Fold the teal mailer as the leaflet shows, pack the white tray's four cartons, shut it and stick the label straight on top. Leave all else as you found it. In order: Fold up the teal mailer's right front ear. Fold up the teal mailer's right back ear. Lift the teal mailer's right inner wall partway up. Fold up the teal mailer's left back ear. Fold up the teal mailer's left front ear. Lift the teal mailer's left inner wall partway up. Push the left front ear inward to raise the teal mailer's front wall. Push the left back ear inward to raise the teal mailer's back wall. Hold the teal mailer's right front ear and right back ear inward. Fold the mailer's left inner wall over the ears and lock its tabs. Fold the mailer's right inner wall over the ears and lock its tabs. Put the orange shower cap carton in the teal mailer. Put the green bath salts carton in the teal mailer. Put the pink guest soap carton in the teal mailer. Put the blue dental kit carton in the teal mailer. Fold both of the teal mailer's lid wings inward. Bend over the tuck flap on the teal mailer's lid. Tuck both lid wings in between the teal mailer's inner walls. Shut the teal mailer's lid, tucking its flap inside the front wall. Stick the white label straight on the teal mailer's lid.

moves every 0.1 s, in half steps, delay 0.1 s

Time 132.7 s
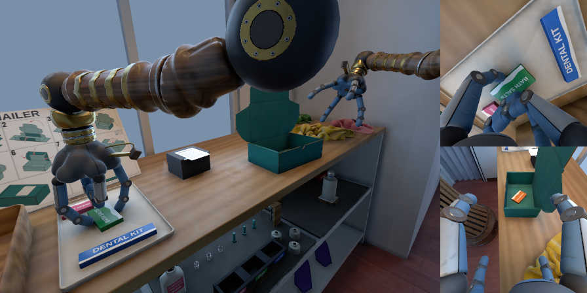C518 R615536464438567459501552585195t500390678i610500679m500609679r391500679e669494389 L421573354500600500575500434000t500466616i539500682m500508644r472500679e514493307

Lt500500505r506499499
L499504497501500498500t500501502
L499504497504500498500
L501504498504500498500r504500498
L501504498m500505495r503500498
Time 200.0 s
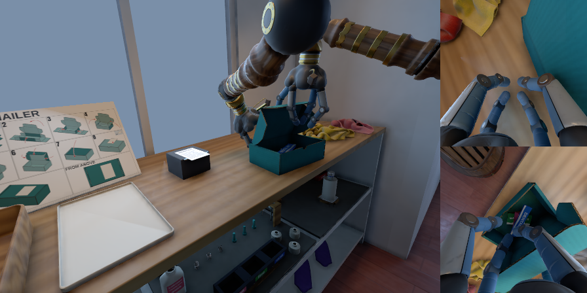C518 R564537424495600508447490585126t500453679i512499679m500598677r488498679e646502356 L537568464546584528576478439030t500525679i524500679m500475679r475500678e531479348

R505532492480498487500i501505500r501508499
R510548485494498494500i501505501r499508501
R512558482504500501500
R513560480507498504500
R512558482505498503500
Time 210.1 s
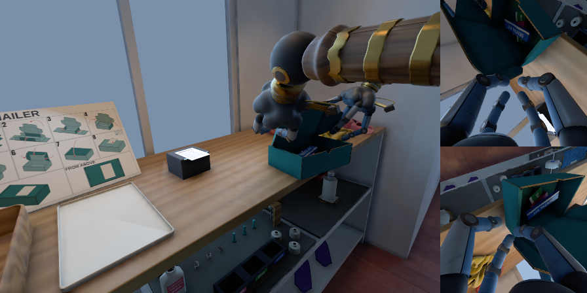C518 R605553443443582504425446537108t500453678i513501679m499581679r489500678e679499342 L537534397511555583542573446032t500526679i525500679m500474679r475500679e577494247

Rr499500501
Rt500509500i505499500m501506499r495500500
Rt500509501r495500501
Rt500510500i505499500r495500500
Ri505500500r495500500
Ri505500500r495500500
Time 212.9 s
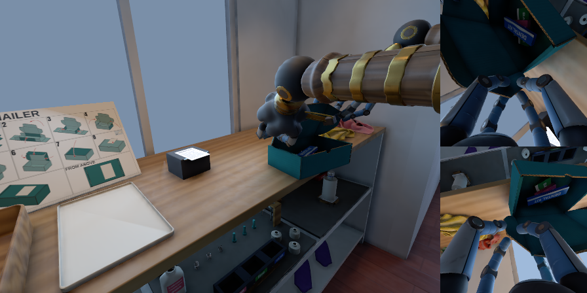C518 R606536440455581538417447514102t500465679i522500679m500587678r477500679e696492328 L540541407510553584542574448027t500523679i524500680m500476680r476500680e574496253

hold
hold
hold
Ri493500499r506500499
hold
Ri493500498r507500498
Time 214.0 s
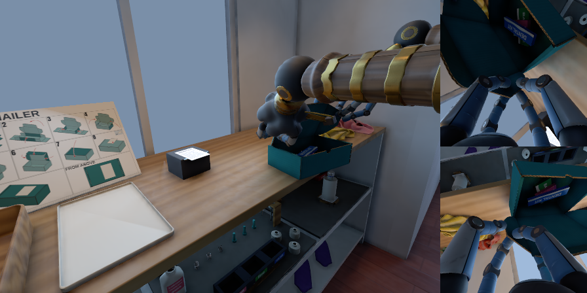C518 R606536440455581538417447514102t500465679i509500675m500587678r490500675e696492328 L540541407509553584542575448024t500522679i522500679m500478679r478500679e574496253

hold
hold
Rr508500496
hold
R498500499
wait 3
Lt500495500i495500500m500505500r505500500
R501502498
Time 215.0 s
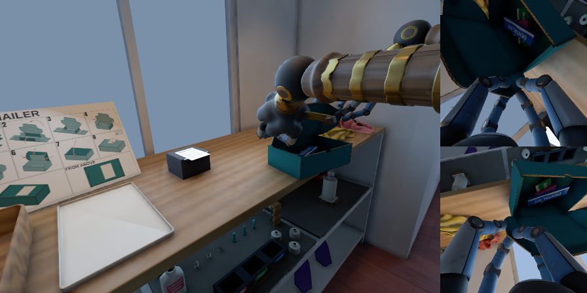C518 R606536440455581538417447514102t500465679i509500675m500587678r491500676e696492328 L540541407510553584542575448024t500522679i522500679m500478679r479500679e574496253

L497500501t500495500i495500500m500506500r505500500
Lt500495500i494500500m500506500r505500500
L498502499502502501500t500495500i494500500m500506500r505500500
R499500502 L498502499t500494500i494500500m500506500r506500500
R490500508497504501500 L494500506499496497500t500499499i497500499m500502499r502500499
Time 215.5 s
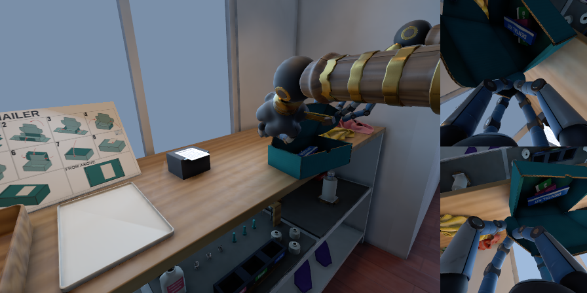C518 R606536440455581538417447514102t500465679i509500675m500587678r491500676e696492328 L540541407510553584541575448008t500514680i515500680m500486680r485500680e574496253

R480500513494508501500 L488498511496490495500t500493495i487500492m500513492r512501493
R476500515493508500500 L486500515496488495500t500485490i477500484m501523484r522501485
R473500516493508500500 L485498516497488493500t500480487i471499479m501529479r529501479
R467498521494510501500 L484498518498482492500i473498481m501527481r528501481
R459498526493512500500 L482498520498476492500r527502481
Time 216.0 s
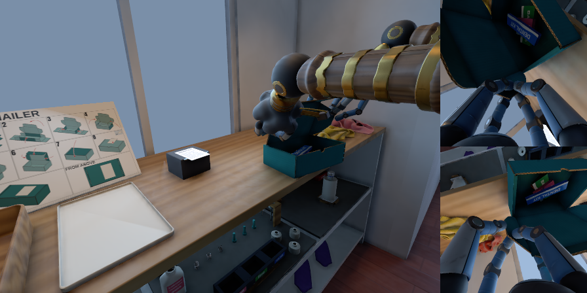C518 R600535444457582537418447523102t500465679i509500675m500587678r491500676e689496333 L536540411504555584550571451002t500511678i511501678m499489678r488499678e575497257

R458500528492512502500 L483498522497474491500t500483489
R458498525492512502500 L482498524495474492500
R466500519494510501500 L488498518499476494500e507502519
R475500510497510501500 L497500512501480496500e498502506
R480500506497512501500 L501500510501482496500e495502504
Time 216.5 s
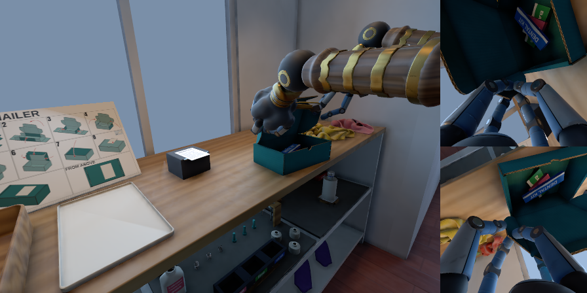C518 R590535451460584536422448536102t500465679i509500675m500587678r491500676e675500342 L531540417489557581565566463002t500511678i511501678m499489678r488499678e577498263

R478500505496512502500 L499498509501480496500e496502507
R478500507496510502500 L498500511501480496500e501502510
R478500507496510502500 L497500512501480496500e500502512
R478500507497510501500 L500500512501482496500e495502511
R480500506497512501500 L501500510501482496500i474497482m502526482r527503482e498502513
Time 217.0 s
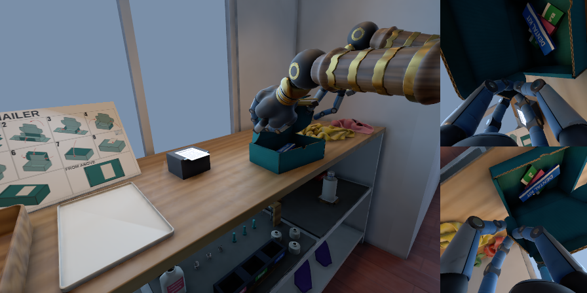C518 R584534454462585537428448546102t500465679i509500675m500587678r491500676e669502345 L530539421477558578574563476002t500511678i511501678m499489678r488499678e576499266

R479500503496516502500 L502502511501478496500e499504516
R478500500497518505500 L506500513503476495500e494504517
R478500500498520503500 L507500514503476495500e494504520
R477500499496520502500 L508500513501476496500
R477500499495520504500 L506498513501476496500
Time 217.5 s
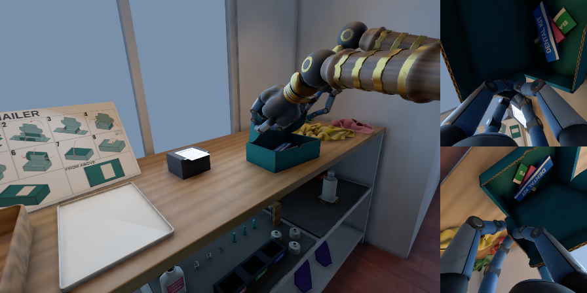C518 R578534455467585540438448559102t500465679i509500675m500587678r491499676e664502348 L530539424463558572581559494002t500511678i511501678m499489678r488499678e575500270

R479502499499518504500 L507500512505476496500
R494510491507510507500 L509510501511486502500e503498499
R508518481517502511500 L510518488517496511500i474496482r527504481e510494473
R515520477523498513500 L513520480522500514500e513494461
R515522477522498514500 L513522480522502514500e511494464
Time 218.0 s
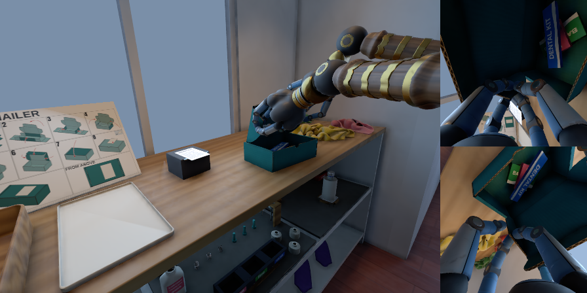C518 R576536454466580549448440562102t500465679i509501675m500587678r491500676e667502345 L531541425451550572579560511002t500511678i511500678m499489678r488499678e575500272

R513524480523496513500 L508524484522502514500e504496472
R514526483524494511500 L505528484522502514500e498496477
R515528484524494511500 L505528484521502516500e490500482
R515526484523494513500 L505526484519502515500e477502487
R510520488518494509500 L505518489515502510500t499483489m503526482e476504494
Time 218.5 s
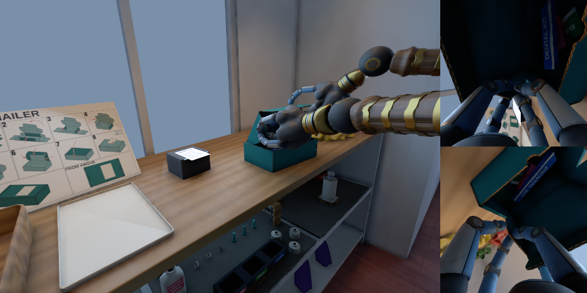C518 R579542449456564563454424545102t500465679i509501675m500587678r491500676e684497334 L533547421447528580570567523002t500511678i511500678m499489678r488499678e575499265

R504510493
L498504499
hold
hold
hold
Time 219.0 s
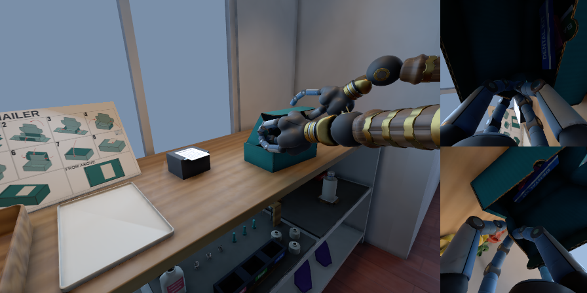C518 R580543448452559565455420540102t500465679i509501675m500587678r491500676e689495331 L533548420447522582569568525002t500511678i511500678m499489678r488499678e572499264

Rt500497500i499500500r503500498
Rt500490500i505500500r495500500
Rt500489500i505500500
Rt500491500i505500500r495500500 Lt499483489i474495482m504526482r527505481
Ri505500500r495500500
Ri506500500r495500500
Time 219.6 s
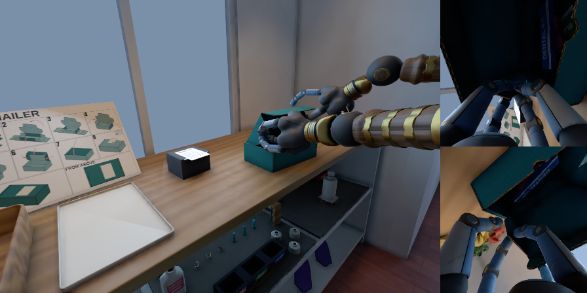C518 R580543448452559565455420540113t500454679i513501675m500587678r486500676e689495331 L533548420447523582569568525002t500511678i511500678m499489678r488499678e572499264

Ri506499502r494500502
Ri503499503r497500503
Ri500499502r500500502
Ri500500501r500500501
Ri500500501
hold
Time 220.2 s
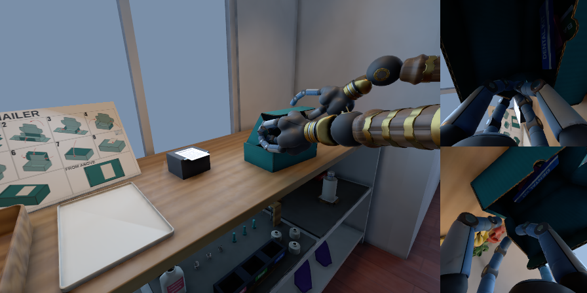C518 R580543448452559565455420540115t500453679i520500678m500587678r480500678e689495331 L533548420447523582569568525002t500511678i511500678m499489678r488499678e572499264

hold
Re507498507
Re516496515 Lt499483489i474494482r527506481
R499502497e520496520
Re519496522
Re519496522
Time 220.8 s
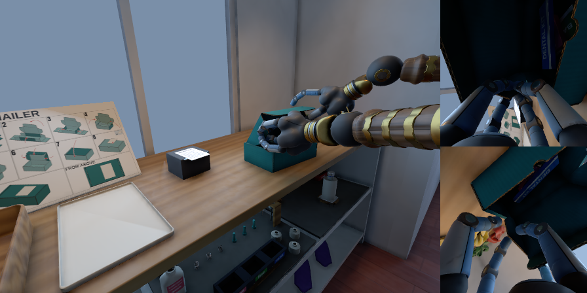C518 R580543448452559565455420540115t500453679i520500679m500587678r480500678e691495334 L533548420447523582569568525002t500511678i511500678m499489678r488499678e572499264

Re519496522
Re520496525
Re520494525
Re520494525
Re519494526
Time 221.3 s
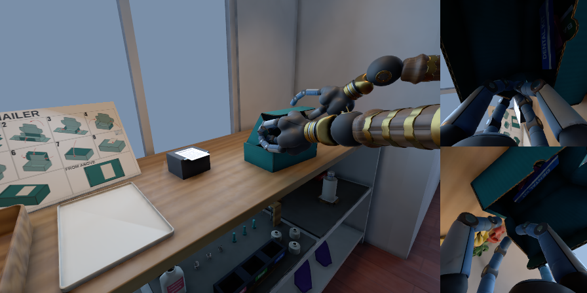C518 R580543448452559565455420540115t500453679i520500679m500587678r480500678e697494340 L533548420447523582569568525002t500511678i511500678m499489678r488499678e572499264

Re519494526
R509490487e527490517
R526468464497500498500e543480497 Lt499483489m505526482r527507481
R537450450490502493500e543476492
R537446455479506489500
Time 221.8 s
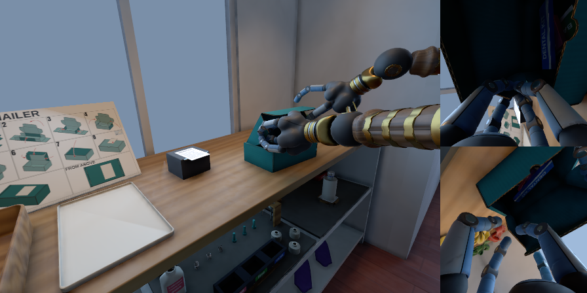C518 R584538443454561564454422542115t500452679i520500679m500587678r480500678e704491345 L533548420447523582569568525002t500511678i511500678m499489678r488499678e572499264

R526450464470506483500 Lt499483489r527507480
R510454471468506479500 Lt499483489
R490456475468506479500e425536537 Lt499483489i474493482
R467458478468506479500e395544558 Lt499483489
R450464482467506481500e369546562 Lt499483489
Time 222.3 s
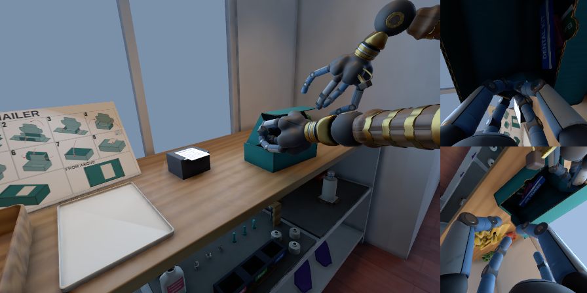C518 R588525434468582547446444563115t500452679i520500679m500587678r480500678e700493349 L533548420447523582569568525002t500511678i511500678m499489678r488499678e572499264

R447472487469508482500e355540546 Lt499483489
R447480489473506483500e349530523 Lt499483489
R451490492477504485500e350522503 Lt499483489r527508481
R456500495478506486500e353512488 Lt499483489
R456502498478506486500 Lt499483489m505526482
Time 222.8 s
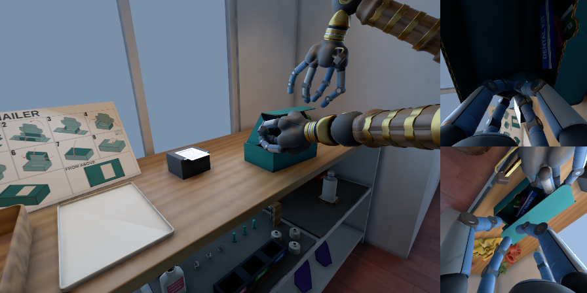C518 R575520431483595525443470577115t500452679i520500679m500587678r480500678e664502359 L533548420447523582569568525002t500511678i511500678m500489678r488499678e572499264

R460492510487504491500e359492468 Lt499483489
R470488514494502494500e376486455 Lt499483489
R483502496494502494500e388480434 Lt499483489
R493516481493502493500e411478435 Lt499483489m506526482
R493516481493502493500e435480457 Lt499483489i474492481
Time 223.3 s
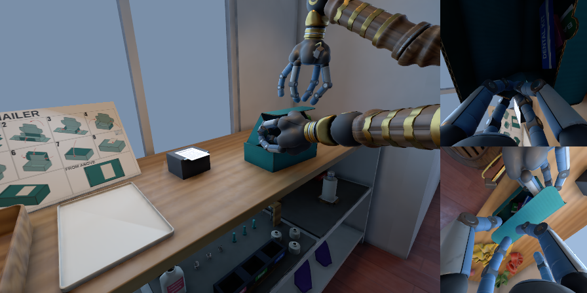C518 R567519431491599513444484581115t500452679i520500679m500587678r480500678e628500348 L533548420447523582568568525002t500511678i511500678m500489678r488499678e572499264

R490508493493502493500e442482479 Lt499483489
R488502500493502496500e446480488 Lt499483489
R488502500495502497500e448480488 Lt499483489
R487502498496500495500e450480489 Lt499483489
R485504497494500494500e450478489 Lt499483489
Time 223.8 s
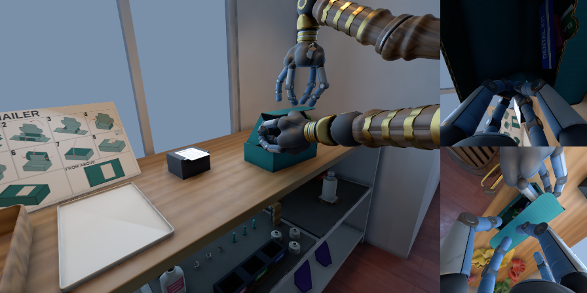C518 R564521430495600507445492583115t500452679i520500679m500587678r480500678e612494341 L533548420447523582569568525002t500511678i511500678m500489678r488499678e572499264

R484516495495502497500e456478483 Lt498483489r527509480
R482528491497502498500e465480477 Lt498483489
R488520492e482488484 Lt498483489
Re494496494 Lt498483489
R503502499 Lt498483489
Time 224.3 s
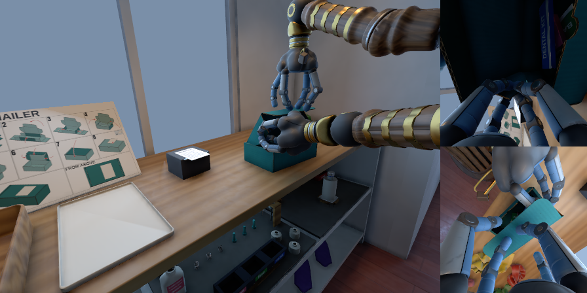C518 R560525428498600503445496583115t500452679i520500679m500587678r480500678e602489337 L533548420447523582569568525002t500511678i511500678m500489678r488499678e572499264

R503502499 Lt498483489
Lt498483489
Lt498483489
R501502498 Lt499491495i486496492m503514492r514504492
R501504498e490494493 Lt500499500i499500500m500501500r501500500
R503506499e487492491 Lt500501500i501500500m500499500r499500500
R501504498 Lt500501499i501500499m500499499r499501499
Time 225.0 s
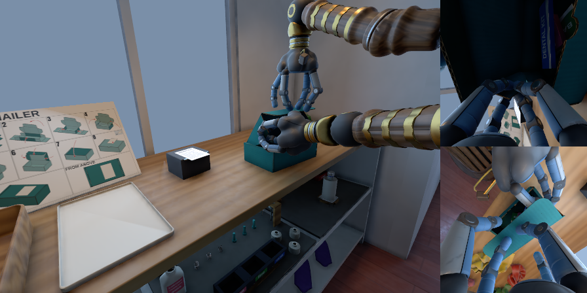C518 R561525428498600503445496583115t500452679i520500679m500587678r480500678e601489336 L533548420447523582569568525004t500512678i512501679m499488679r487499679e572499264

Ri501500501 Lt500502499i502499499m501499499r499501499
Rr501500501 Lt500502499i502499499m501498499r498501499
Ri501500502 L509496479t500508500i508499500m501492500r493501500
L523488446498502499500t500508501i509499500m501490500r491502500
Ri501501501 L519488434494504494500i509499501m500493501r494501501
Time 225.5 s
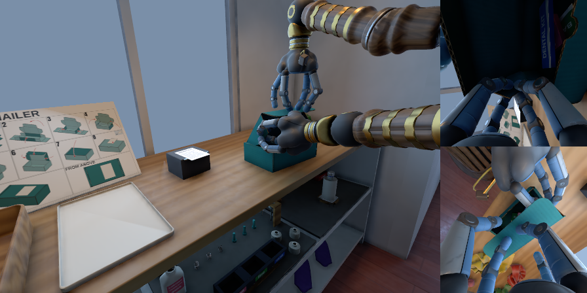C518 R561526429498600503445496583115t500452679i520500679m500587678r480500679e600488335 L534548419447523582569568525012t500516677i516501678m500484678r484499678e573499263

Rr500501499 L497494450491506492500t500502501m500498501r498500501
Ri502501499r500500499 L480500468491508492500i501500501
Ri501500499 L473500473491508492500i498500500e501490469
Ri502499499 L474498471491508492500e466496464
Ri500499499 L474500481491508492500
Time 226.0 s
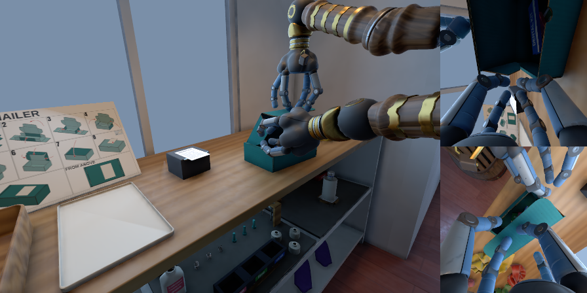C518 R561526429498600503445496583115t500452679i520501679m500587678r481500678e601488335 L533547406454533583575565516024t500522679i524500679m500478679r478500679e580494249

Ri499499500 L473502494489508491500
L470502502488510490500e432508494
L472502503489510488500e440506497
L470504509487510487500e442510508
Ri499501500 L466504519484512487500e443512522
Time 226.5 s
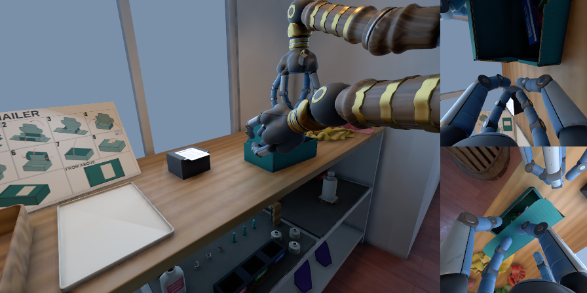C518 R560526428498600503445496583115t500452679i520499679m500587678r481500678e601488335 L525547404465545582581558502024t500522679i522500679m500479679r478500679e564495245

L463502524484512485500e443512532
R502506497e496498495 L460504531480514482500e444516549
R505512492e494496487 L458506542479518481500
R507514490i501499500e495494482 L461506553478520479500
R509514489500502500500i502498501e493492481 L465508561476518477500
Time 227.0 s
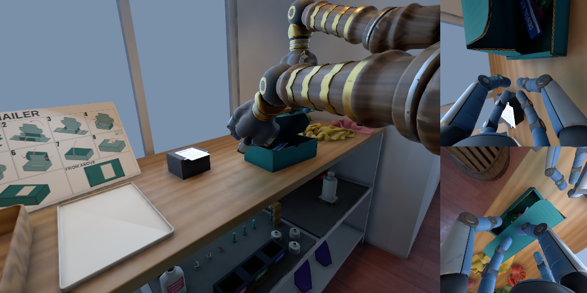C518 R561527428498600503445496583115t500452679i519501678m500587678r481500678e600488334 L514549412484562577588544482024t500522679i522500679m500479679r478500679e549499257

R509514489i503498502r499500501e493492481 L472508565475518479500
R508514491i504498502e492492483 L474508562477518480500
R507514493i504499502e493492486 L473508559479516481500
R507514490500502500500i503501501e493492486 L474510557480514482500
R507514490i500502500e491492485 L480510561480514482500e484476642
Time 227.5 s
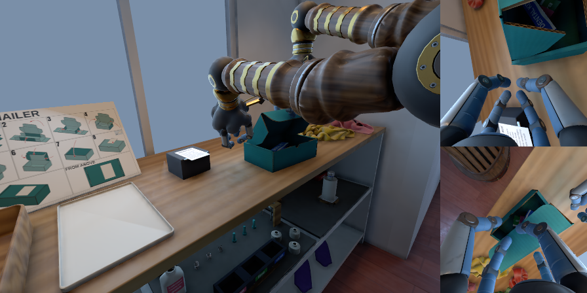C518 R562530425498600503446496584115t500452679i521498680m500587678r480500679e599486328 L506552429511577562589520460024t500522679i522500679m500479679r478500679e548502293

R507514490i498503499e489492483 L493514569478516483500e464464639
R507514490501502498500i497503498e489490483 L505518577476518482500e447454633
R507518490503502499500i495503497m500500501e494490480 L524524577478516483500e447446621
R507522490503500502500i495502497e501492477 L540528574481514485500
R507522493505500503500i497499498m500498502e504494476 L553528568484512487500
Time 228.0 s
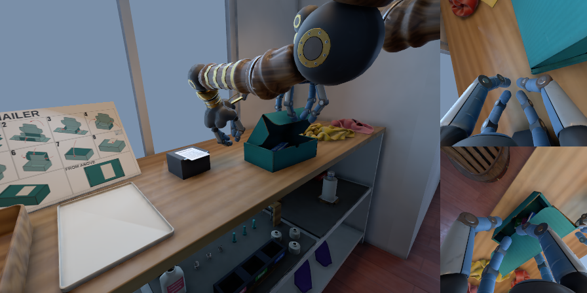C518 R564534423497600504447495585117t500452679i519502678m500588678r480500679e597483323 L507557449535584543583494444024t500522679i522500679m500479679r478500679e538491330

R507522493505500503500i501498501m500496502r501502499e501494477 L556528560487510491500
R505522492505500503500i503498502m500494501e501494477 L558528554490508493500
R505524492507500504500m500493500r500503499e500492474 L571530549493504496500
R505526492508500503500e499490473 L581530541
R507526490506500502500e499488473 L570522524
